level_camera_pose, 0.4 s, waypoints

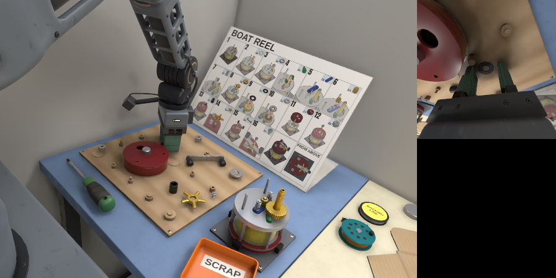R -30 440 682, -1 100 0, -27 0 96, 42. Base. Camera 455, 8 52 85, 99 -15 0
R492610420499600500473500596042 B500500500

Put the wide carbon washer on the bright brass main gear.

R492611420500600500472500596025
